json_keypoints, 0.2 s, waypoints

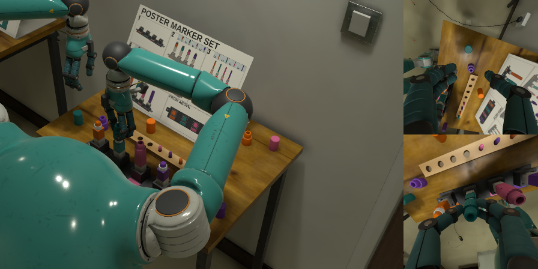R 399 114 129, -2 2 -100, -42 -91 -1, 21, tips 0 -21 145, 12 17 146, -12 17 146. L 489 295 172, 1 0 -100, 100 8 1, 51, tips 0 34 146, 12 -34 147, -12 -34 147. Base. Camera -436 -502 1069, 67 30 -67, 47 -88 7
{"right": {"points": [401.9, 111.3, 248.8, 407.7, 132.3, 129.0, 390.8, 95.4, 128.6], "thumb": [0.0, -21.0, 145.1], "index": [11.5, 16.7, 146.1], "middle": [-11.5, 16.7, 146.4]}, "left": {"points": [488.0, 294.5, 291.9, 524.4, 298.1, 172.2, 453.5, 292.1, 171.6], "thumb": [0.0, 34.4, 145.6], "index": [11.5, -33.9, 146.9], "middle": [-11.5, -33.7, 147.2]}, "base": [0.0, 0.0, 0.000]}

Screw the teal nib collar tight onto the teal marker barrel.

{"right": {"points": [401.9, 111.3, 244.1, 404.7, 125.6, 124.3, 393.8, 102.0, 124.0], "thumb": [0.0, -9.5, 140.5], "index": [11.5, 7.6, 143.0], "middle": [-11.5, 7.0, 142.7]}, "left": {"points": [487.9, 294.5, 292.0, 524.6, 298.0, 172.3, 453.2, 292.0, 171.7], "thumb": [0.0, 35.5, 145.5], "index": [11.5, -34.0, 146.9], "middle": [-11.5, -33.9, 147.1]}, "base": [-0.2, -0.1, 0.000]}
